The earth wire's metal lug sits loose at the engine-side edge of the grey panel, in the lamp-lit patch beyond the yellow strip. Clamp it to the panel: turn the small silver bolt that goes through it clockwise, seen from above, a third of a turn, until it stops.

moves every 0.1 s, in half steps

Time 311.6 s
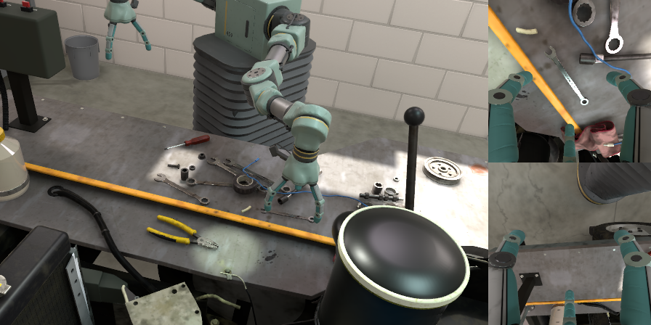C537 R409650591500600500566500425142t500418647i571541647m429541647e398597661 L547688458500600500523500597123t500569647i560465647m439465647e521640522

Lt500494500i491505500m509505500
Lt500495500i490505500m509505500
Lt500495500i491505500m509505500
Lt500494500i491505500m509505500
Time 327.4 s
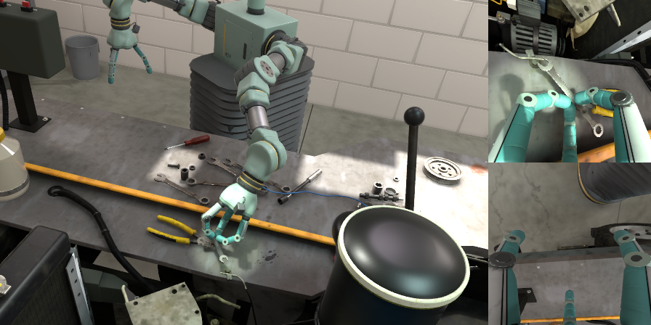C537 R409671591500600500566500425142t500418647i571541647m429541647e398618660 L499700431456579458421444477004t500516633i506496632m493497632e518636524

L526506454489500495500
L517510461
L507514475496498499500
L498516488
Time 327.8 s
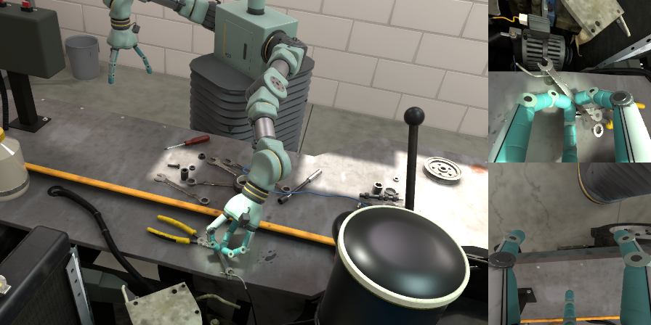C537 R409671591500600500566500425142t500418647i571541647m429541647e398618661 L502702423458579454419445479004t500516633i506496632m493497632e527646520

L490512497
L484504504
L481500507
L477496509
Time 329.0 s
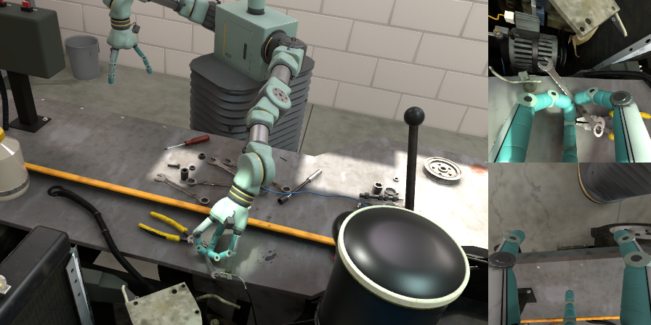C537 R409671591500600500566500425142t500418647i571541647m429541647e398618660 L494704422459578454419445479004t500516633i506496632m494497632e530653519

hold
hold
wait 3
L508494511502498500500e516510496
L516492514508496501500e524508495
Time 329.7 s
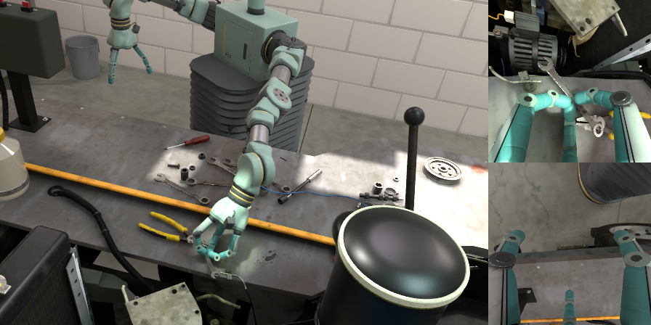C537 R409671591500600500566500425142t500418647i571541647m429541647e398618660 L494704422459579454419445478004t500516634i506496632m494497632e530653519

L523490519512494502500e518500496
R503498504 L524488525517492506500e498488500
Re499504496 L520488530517492506500e478482505
L514490530515494504500e467482506
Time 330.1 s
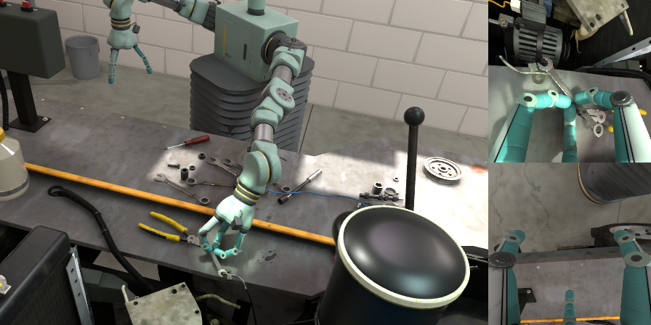C537 R409671591500600500566500425142t500418647i571541647m429541647e398619661 L498704425459582460422445470004t500516633i506496632m493497632e532652519

L510490529510496503500
L507492525506496501500
L507494519504498501500
hold
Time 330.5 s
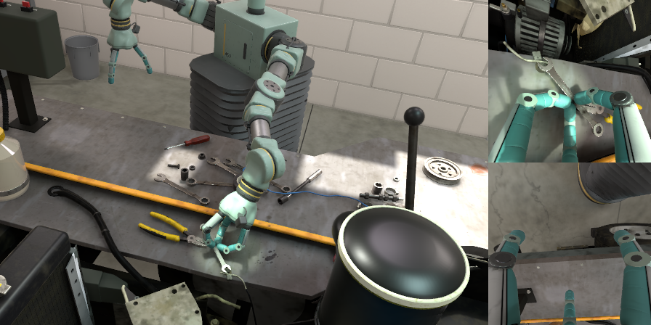C537 R409671591500600500566500425142t500418647i571541647m429541647e398619661 L499703428458583463423446466004t500516634i506496632m493497632e524648521

hold
hold
hold
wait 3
L501494508
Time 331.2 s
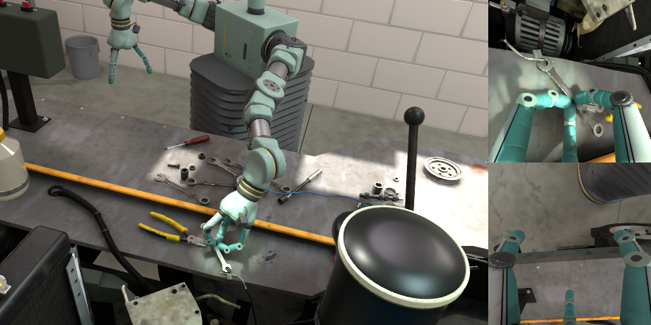C537 R409671591500600500566500425142t500418647i571541647m429541647e398619661 L499703428458583463423446466004t500516634i506496632m493497632e525648521

hold
L499494508
hold
hold
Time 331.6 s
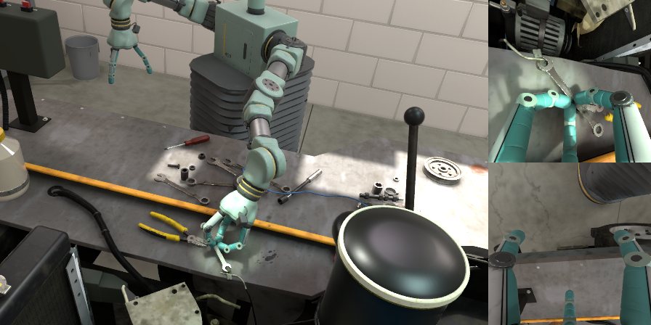C537 R409671591500600500566500425142t500418647i571541647m429541647e398619661 L499703429458583463423446466004t500516634i506496632m493497632e524647521

hold
L501496508
L501498508
L501500508
L501502506
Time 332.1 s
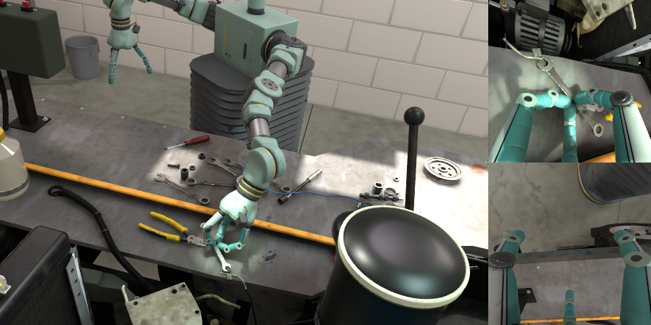C537 R409671591500600500566500425142t500418647i571541647m429541647e398619661 L499703429458583463423446466004t500516634i506496632m493497632e523647521

hold
L501502506
hold
L501500506
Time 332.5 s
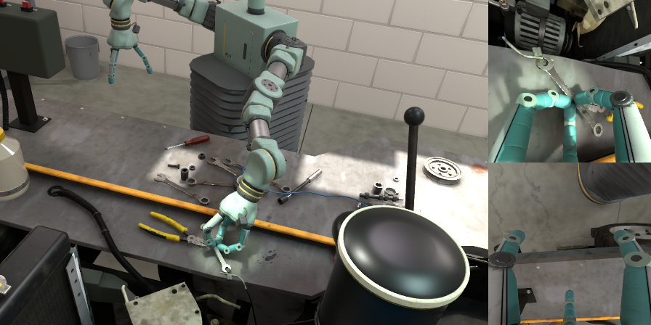C537 R409671591500600500566500425142t500418647i571541647m429541647e398619661 L499704429458583463423446466004t500516634i506496632m493497632e523648521

hold
hold
hold
L503498506
hold
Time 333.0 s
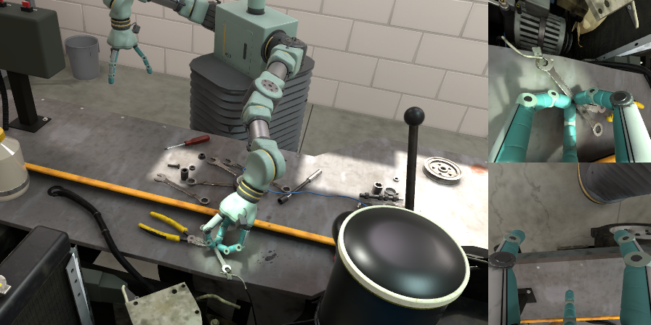C537 R409671591500600500566500425142t500418647i571541647m429541647e398619661 L499704429458583463423446466004t500516634i506496632m493497632e523648521

L503498506
hold
hold
Li498502497m502501498
Lt500499498i503498499m497498500
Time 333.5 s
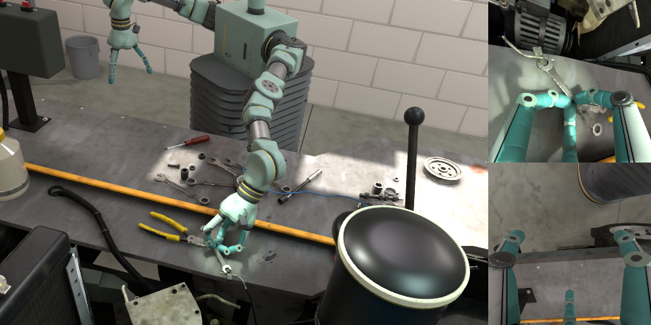C537 R409671591500600500566500425142t500418647i571541647m429541647e398619661 L499705429458583463423446466004t500516634i506496632m493497632e524648521

Lt500503499i509495500m491495501
Lt500504500i511494501m490494501
Lt500504500i510495501
Lm494496501
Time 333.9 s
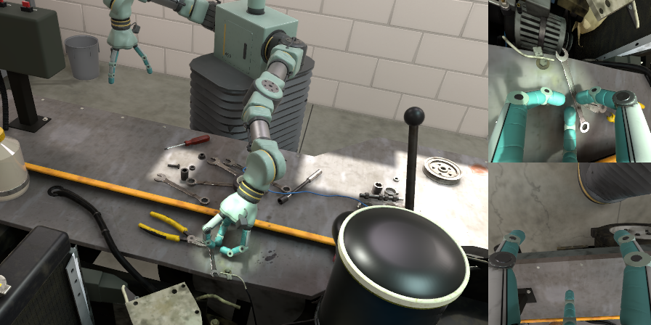C537 R409671591500600500566500425142t500418647i571541647m429541647e398619661 L499704429458583463423446466020t500520633i515491632m486492632e524648521

Li502499500
L501498504m496497501
hold
L501496504m497497502
